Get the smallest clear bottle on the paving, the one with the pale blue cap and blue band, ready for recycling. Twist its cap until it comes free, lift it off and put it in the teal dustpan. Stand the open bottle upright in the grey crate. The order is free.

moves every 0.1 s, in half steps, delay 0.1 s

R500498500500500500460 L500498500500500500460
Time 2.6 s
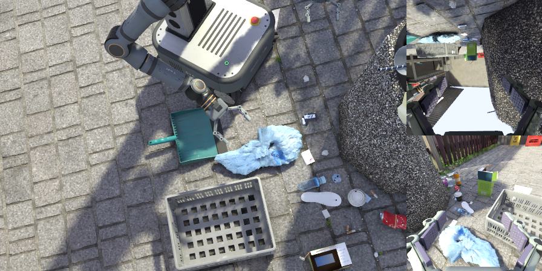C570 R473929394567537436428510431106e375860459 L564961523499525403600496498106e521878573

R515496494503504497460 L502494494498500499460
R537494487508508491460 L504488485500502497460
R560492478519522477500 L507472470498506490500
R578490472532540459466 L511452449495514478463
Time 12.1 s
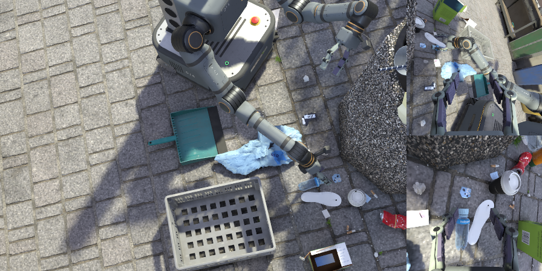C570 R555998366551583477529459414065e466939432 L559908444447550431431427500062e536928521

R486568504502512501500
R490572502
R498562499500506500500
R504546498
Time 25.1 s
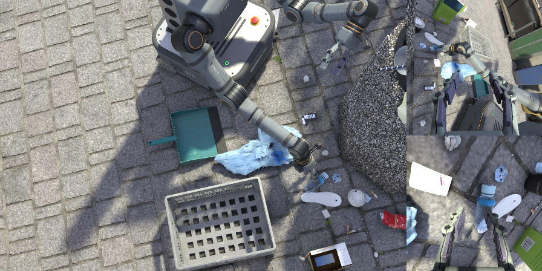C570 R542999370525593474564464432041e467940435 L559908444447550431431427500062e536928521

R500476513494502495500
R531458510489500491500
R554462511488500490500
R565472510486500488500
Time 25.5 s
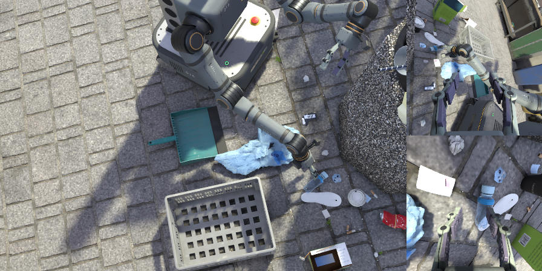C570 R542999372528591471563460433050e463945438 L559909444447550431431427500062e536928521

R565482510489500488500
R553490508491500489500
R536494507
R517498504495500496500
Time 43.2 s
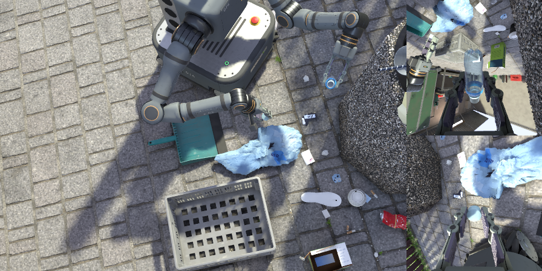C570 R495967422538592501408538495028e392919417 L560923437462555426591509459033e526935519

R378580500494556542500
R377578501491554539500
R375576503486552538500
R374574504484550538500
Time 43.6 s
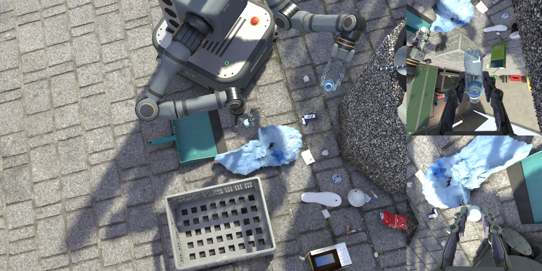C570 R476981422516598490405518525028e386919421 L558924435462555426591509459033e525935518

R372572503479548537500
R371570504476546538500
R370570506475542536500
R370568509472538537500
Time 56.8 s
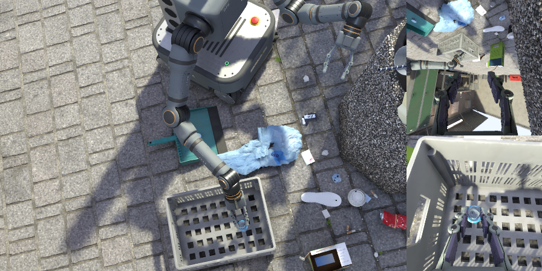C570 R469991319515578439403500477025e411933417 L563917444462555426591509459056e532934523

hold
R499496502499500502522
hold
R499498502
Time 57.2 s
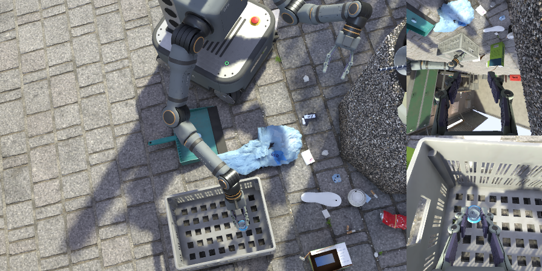C570 R469991319514578439403500477025e411933417 L563917444462555426591509459056e532934523

hold
hold
hold
R500496500
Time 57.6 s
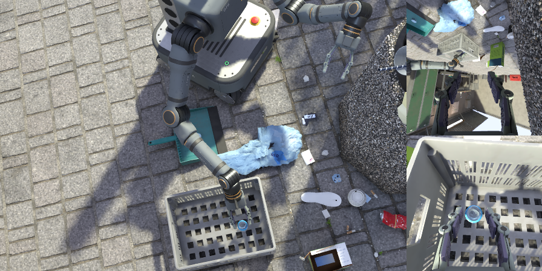C570 R468991319514578438403500477047e411933417 L563917444462555426591509459056e532934523

R500488500
R499474502
R499450504
R498424506
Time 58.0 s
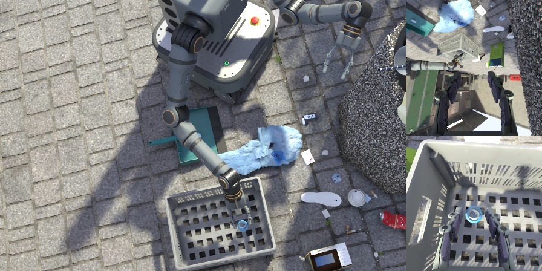C570 R469989319514578439403500477047e411933417 L563917444462555426591509459056e532934523

R499398507
R499378507
R498374509
R498380509
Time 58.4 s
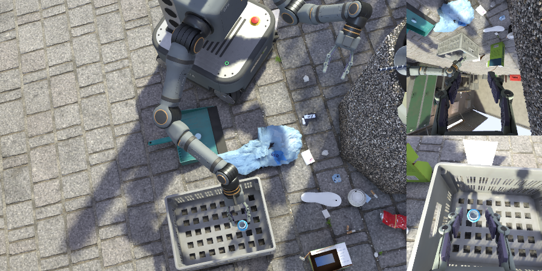C570 R468973320514577438403500477047e404925414 L563917444461555426591509459056e532934523

R498412506
R499448504
hold
hold
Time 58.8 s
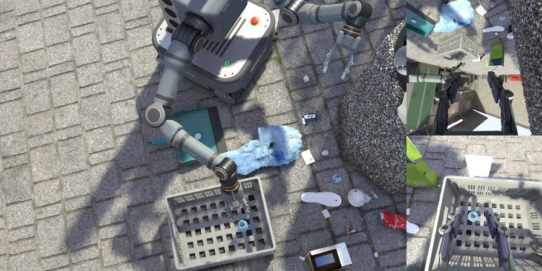C570 R468960321514578439403500477047e399913409 L563917444461555426591509459056e532934523

hold
hold
hold
hold
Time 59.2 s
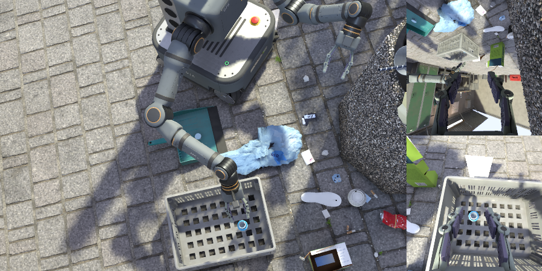C570 R468960321514578439403500477047e399912409 L563917444462555426591509459056e532934523

hold
hold
hold
hold
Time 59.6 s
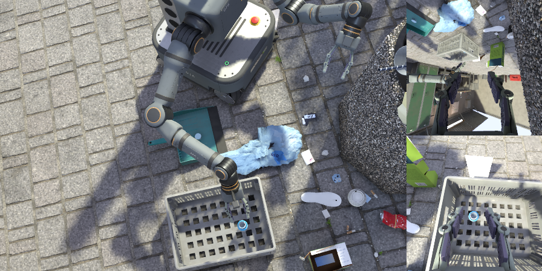C570 R468960321514578439403500477047e399912409 L563917444462555426591509459056e532934523

done
